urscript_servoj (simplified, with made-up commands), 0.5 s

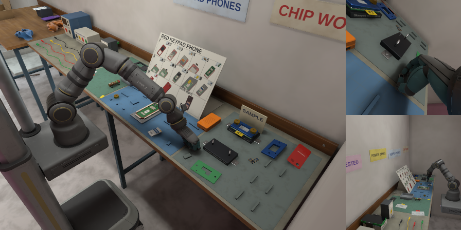R joints 19 35 -38 98 0 22 45, 368 -429 -1, 11 0 -99, 1 -100 0, 4, tips 14 26 91, 15 49 92, 5 37 62. Torso joints 474. Base. Camera -145 -841 704, 54 55 -63, 72 -70 1
servoj([0.3398, 0.6057, -0.6646, 1.7096, 0.0063, 0.3769, 0.7837])
rq_move(242)
set_thumb([0.014, 0.026, 0.091])
set_index([0.015, 0.049, 0.092])
set_middle([0.005, 0.037, 0.062])
set_torso([0.474])
set_base([0.000, 0.000, 0.0000])

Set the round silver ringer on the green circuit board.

servoj([0.3397, 0.6062, -0.6645, 1.7104, 0.0060, 0.3758, 0.7843])
rq_move(255)
set_thumb([0.015, 0.030, 0.089])
set_index([0.016, 0.047, 0.090])
set_middle([0.005, 0.037, 0.058])
